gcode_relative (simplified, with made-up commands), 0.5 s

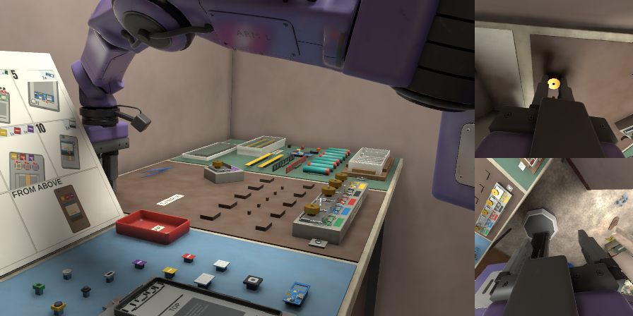R 338 -257 308, 0 0 -100, 0 -100 0, 94. L 630 413 19, 1 0 -100, 48 -88 1, 23. Base. Camera -158 587 252, 84 -50 -21, -50 -86 3

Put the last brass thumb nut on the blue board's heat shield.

T2 G91 G1 X-6.1 Y-6.7 Z47.2 A-0.1 B0.2 C3.8 S12.3
